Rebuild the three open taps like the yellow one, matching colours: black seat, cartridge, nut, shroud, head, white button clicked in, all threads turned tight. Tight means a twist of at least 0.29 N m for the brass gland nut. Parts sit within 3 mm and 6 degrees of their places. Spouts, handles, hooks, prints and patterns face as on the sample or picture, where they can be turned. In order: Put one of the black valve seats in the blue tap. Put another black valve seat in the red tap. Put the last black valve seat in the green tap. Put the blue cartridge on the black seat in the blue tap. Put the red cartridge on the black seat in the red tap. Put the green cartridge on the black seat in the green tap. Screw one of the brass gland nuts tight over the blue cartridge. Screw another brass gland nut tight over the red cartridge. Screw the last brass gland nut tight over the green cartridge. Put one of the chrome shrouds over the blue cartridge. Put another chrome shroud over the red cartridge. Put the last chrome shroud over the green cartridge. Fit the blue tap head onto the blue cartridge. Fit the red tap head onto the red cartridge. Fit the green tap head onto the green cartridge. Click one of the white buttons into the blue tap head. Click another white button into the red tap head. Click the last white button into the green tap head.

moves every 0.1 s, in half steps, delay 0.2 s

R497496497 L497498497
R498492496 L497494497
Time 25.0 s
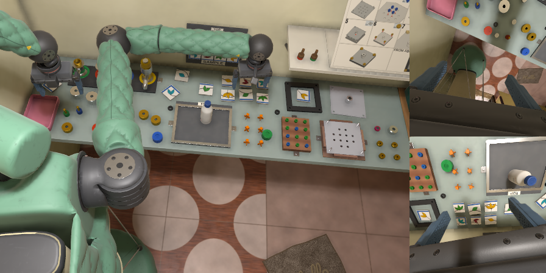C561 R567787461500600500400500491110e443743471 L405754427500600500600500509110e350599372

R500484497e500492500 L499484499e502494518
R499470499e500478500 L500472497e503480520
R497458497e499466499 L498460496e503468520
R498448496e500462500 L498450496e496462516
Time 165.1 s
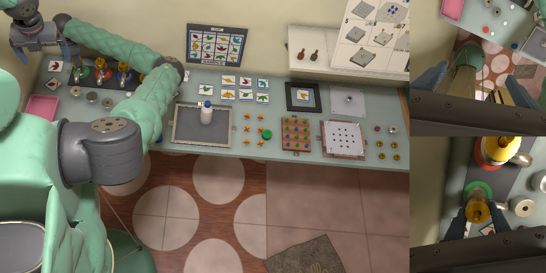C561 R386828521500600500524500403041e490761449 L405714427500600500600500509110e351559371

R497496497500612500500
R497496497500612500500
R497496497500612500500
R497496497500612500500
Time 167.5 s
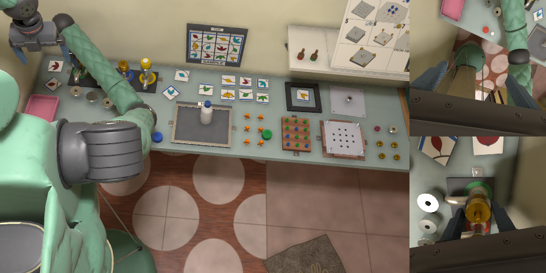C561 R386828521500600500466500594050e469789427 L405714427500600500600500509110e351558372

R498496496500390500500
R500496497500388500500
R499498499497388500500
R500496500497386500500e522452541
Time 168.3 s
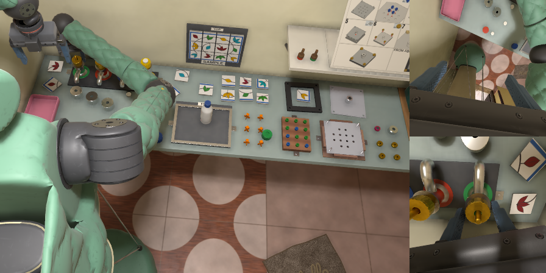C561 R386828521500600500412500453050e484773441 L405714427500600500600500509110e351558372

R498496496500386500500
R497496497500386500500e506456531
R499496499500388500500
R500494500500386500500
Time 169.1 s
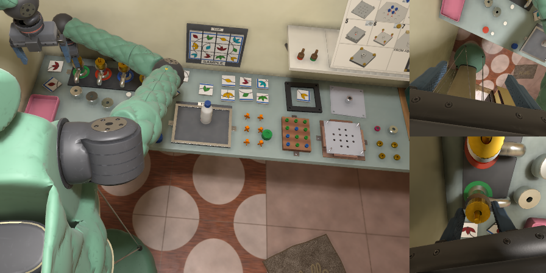C561 R386828521500600500550500413050e490757451 L405714427500600500600500509110e351558372

R498496496500462500500
R497496497500486500500
hold
hold
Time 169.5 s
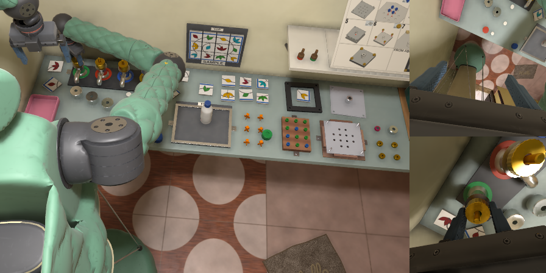C561 R386828521500600500575500433042e491754453 L405714427500600500600500509110e351558372

R497496497500500500490
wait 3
R497496497500546500500e489510497
R497496497500590500500
R497496497500612500500
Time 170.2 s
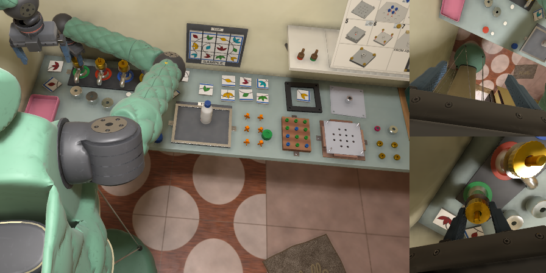C561 R386828521500600500568500426042e491755453 L405714427500600500600500509110e351558371

R497496497501612501500
R497496497501614501500
R497496497501614501500
R497496497501612501500e476534479
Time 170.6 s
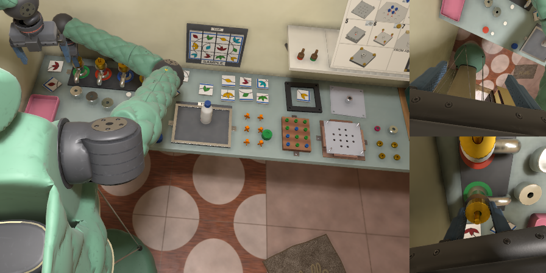C561 R386828521500600500494500400042e489762448 L405714427500600500600500509110e350559371

R497496497501612501500
R497496497501616501500
R497496497501616501500
R497496497500616500500
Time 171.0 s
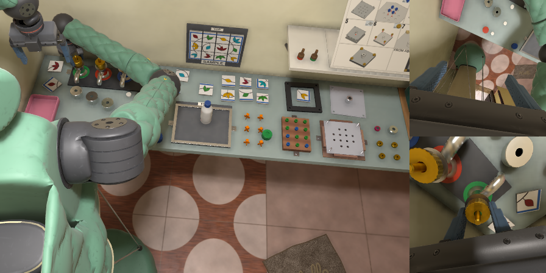C561 R386828520500600500418500443042e486770443 L405714427500600500600500509110e351558371

R497496497500614500500e464534477
R497496497500614500500
R499496499501612499500
R499496499501614499500
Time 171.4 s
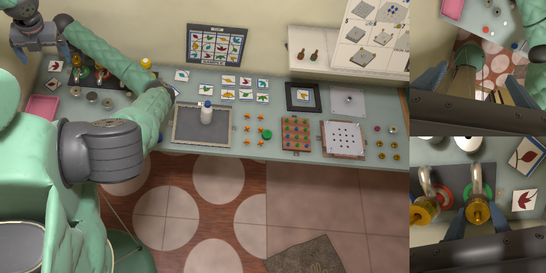C561 R386828520500600500401500510042e481778437 L405714427500600500600500509110e351558371

R499496499500614500500
R499496499500614500500e450532471
R499496499500614500500
R499496499500612500500
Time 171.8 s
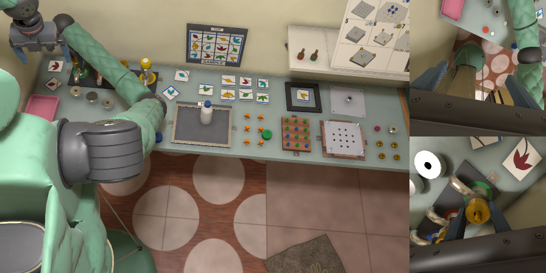C561 R386828521500600500439500580042e472787429 L405714427500600500600500509110e351558371

R499496499500610500500e440526470
R499496499500592500500
R499496499500570500510
R500496497500540500509
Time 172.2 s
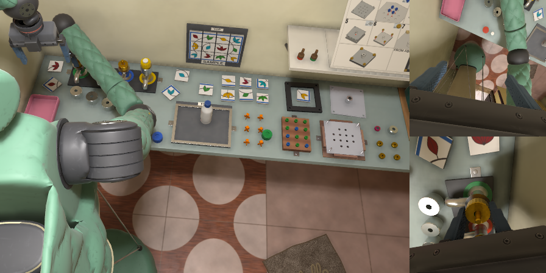C561 R386828521500600500509500600042e463793422 L405714427500600500600500509110e351558372

R500496497500508500500
R499498499500456500500e520482525
R500496500500414500500
R501496499500390500500
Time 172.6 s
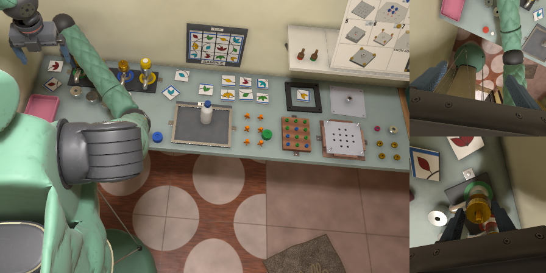C561 R385828521500600500506500600051e462794421 L405714427500600500600500509110e351559372

R501496499500386500500e548458546
R500498497500388500500
R501496499499390501500
R500496497499388501500
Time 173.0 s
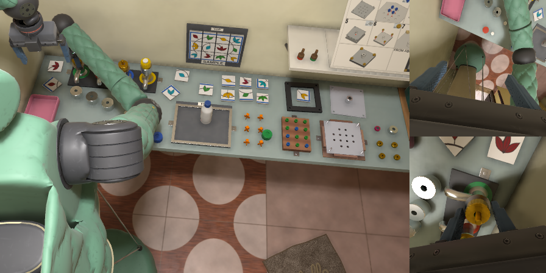C561 R386828520500600500432500573051e472786430 L405714427500600500600500509110e351558372

R500496497500390500500e531456540
R497494497500386500500
R499496499500390500500
R499496499500388500500
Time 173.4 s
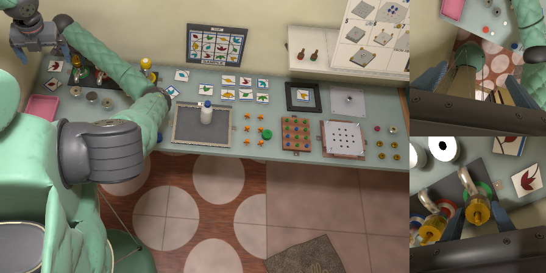C561 R386828520500600500401500511051e481778437 L405714427500600500600500509110e351558372

R499496499500388500500
R499496499499388499500e513454535
R500498497499386499500
R499494499499386501500
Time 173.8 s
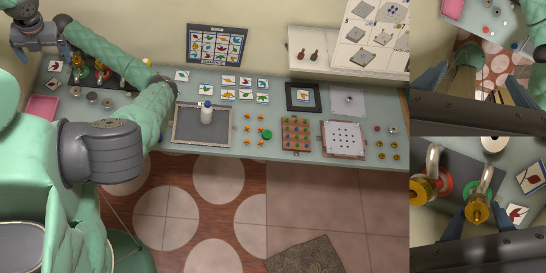C561 R386828520500600500423501437051e486770443 L405714427500600500600500509110e351558372

R500496497499388501500
R499496499500388500500
R497496497500388500500
R497496497500390500500e499460527
